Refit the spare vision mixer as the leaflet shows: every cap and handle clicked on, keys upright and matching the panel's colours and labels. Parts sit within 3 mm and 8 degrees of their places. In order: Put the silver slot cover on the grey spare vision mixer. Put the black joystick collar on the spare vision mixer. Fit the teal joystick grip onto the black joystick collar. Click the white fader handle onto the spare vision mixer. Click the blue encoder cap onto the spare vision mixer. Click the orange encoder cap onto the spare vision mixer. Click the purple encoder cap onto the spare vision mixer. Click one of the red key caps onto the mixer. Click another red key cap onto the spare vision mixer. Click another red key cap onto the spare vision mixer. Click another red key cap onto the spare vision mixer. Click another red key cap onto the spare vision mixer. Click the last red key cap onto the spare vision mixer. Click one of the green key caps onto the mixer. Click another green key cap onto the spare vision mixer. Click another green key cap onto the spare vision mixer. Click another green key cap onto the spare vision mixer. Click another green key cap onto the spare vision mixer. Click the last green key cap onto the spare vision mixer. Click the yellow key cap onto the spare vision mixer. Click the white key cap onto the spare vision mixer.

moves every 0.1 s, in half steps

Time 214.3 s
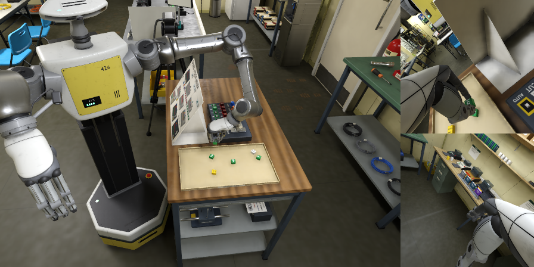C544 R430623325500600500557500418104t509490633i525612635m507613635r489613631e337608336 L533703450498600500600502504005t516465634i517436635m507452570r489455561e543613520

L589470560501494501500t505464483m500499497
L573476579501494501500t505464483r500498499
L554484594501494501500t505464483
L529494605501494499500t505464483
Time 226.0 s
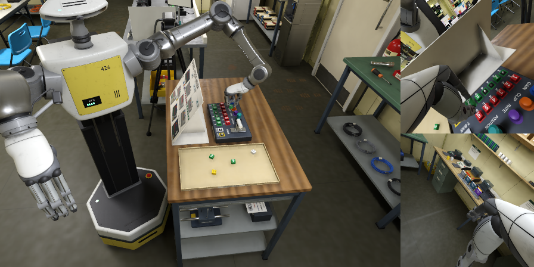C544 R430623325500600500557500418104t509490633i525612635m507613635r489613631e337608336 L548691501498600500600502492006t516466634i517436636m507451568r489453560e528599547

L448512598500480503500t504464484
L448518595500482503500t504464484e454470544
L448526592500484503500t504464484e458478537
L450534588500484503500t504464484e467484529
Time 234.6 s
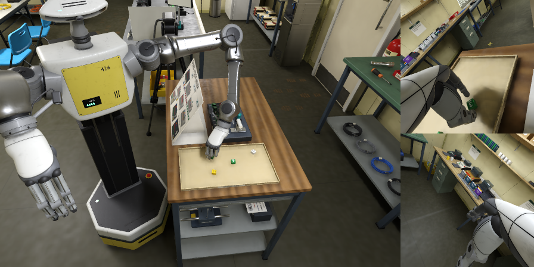C544 R430623325500600500557500418104t509490633i525612635m507613635r489613631e337609336 L525721441500600500550500587018t515474634i516426636m507453580r489457571e541616527

L499514501t500497501i500506500
L499508501t500496500i500506500
Lt501494500i500506500
Lt501494500i501506500
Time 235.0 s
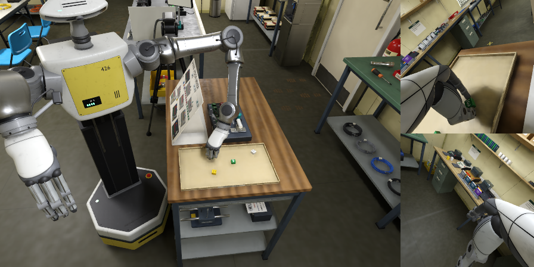C544 R430623325500600500557500418104t509490633i525612635m507613635r489613631e337609336 L525723441500600500550500587009t515469634i516433636m507453580r489457571e542617527

Li501506500
Lt500494498i501507498
Lt502480493i503520492m500500497r500500498
L499498501t504467486i506532484r500500497
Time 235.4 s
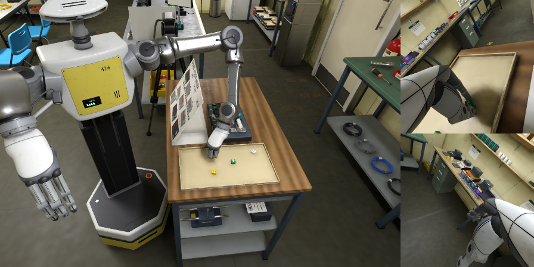C544 R430623325500600500557500418104t509490633i525612635m507613635r489613631e337609336 L525723441500600500550500587006t516467634i517436635m507453579r489457570e542617527

L499490501t504463483i507534481m500500496r500500497
L498478504t504463483i507535481m500500497r500500497
L498462513t504463483m500500497r500500497
L500446524t504464483m500500497r500500497
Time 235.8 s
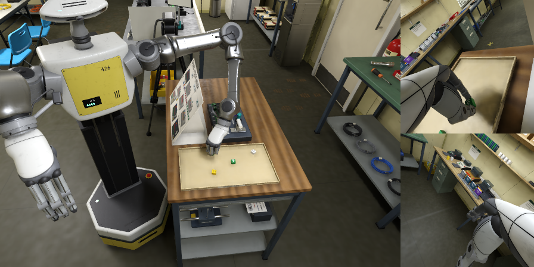C544 R430623325500600500557500418104t509490633i525612635m507613635r489613631e337609336 L525717443500600500550500587005t516466634i518437635m507452575r489457566e541614529

L503436548500502500500t505464483m500500497r500500497
L506434570500504500500t505464483m500500497r500499497
L508442590501510501500t505464483m500500497r500499497
L510454598500514503500t505464483m500500497
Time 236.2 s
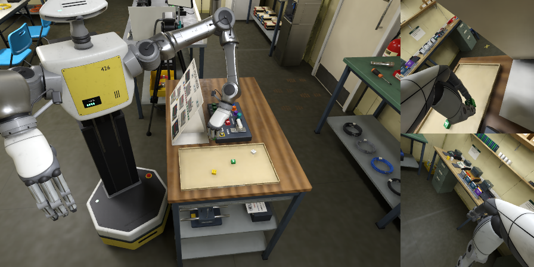C544 R430623325500600500557500418104t509490633i525612635m507613635r489613631e337609336 L527704458501600499554500584005t516466634i518437635m507452571r489456562e532603542

L511464603500520503500t505464483m500500497r500499498
L511474605500526503500t505464484m500500497
L511482608501532501500t505464484m500499498r500499499
L511488608501536501500t505464483r500498499
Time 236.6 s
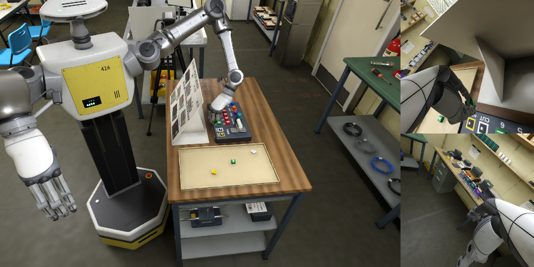C544 R430623325500600500557500418104t509490633i525612635m507613635r489613631e337609336 L529699480500600498570501572005t516466634i518437635m507452568r489454561e522594553

L512496607500542503500t505464483
L511502605500546503500t505464483
L511510603501550501500t505464483
L511516597503552503500t505464484
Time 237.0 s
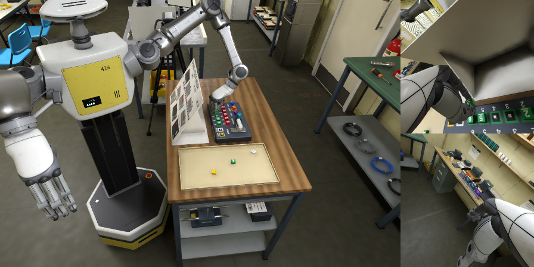C544 R430623325500600500557500418104t509490633i525612635m507613635r489613631e337609336 L531700502498600497590503544006t516466634i518437635m507451568r489453560e518591557

L509524586503548503500t505464484
L507530571503544503500t505464484
L504534553501534501500t505464483
L502536536503524500500t505464483
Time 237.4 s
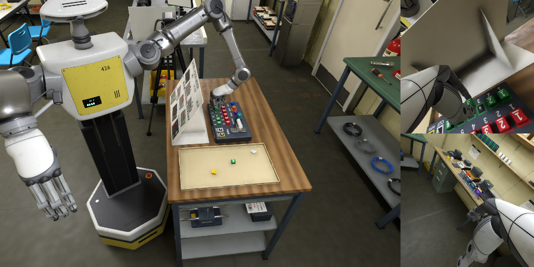C544 R430623325500600500557500418104t509490633i525612635m507613635r489613631e337609336 L533707516495600498598505518006t516466634i518437635m507451568r489453560e520593555

L499530520503514500500t505464483
L500520508t505464484
Lt505464484
L496502501t505464483
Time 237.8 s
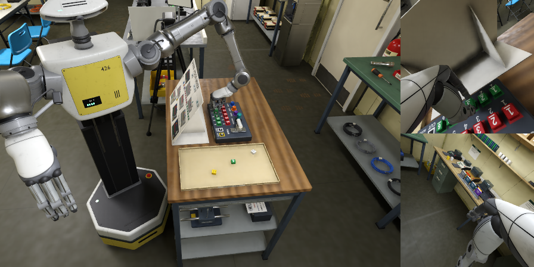C544 R430623325500600500557500418104t509490633i525612635m507613635r489613631e337609336 L533711517495600499599505514006t516466634i518437635m507451568r489453560e523596553

Lt505464483
Lt505464483
Lt505464484
L497500497500496500500t505464484
L497502497500494497500t505464483
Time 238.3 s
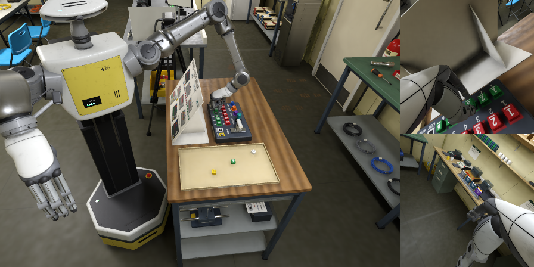C544 R430623325500600500557500418104t509490633i525612635m507613635r489613631e337609336 L533711517495600500599505515006t516466634i518437635m507451568r489453560e523596553

L496504498500494497500t505464483
L496504501t505464483
L497508500500500500500t505464484
L497514500t505464484
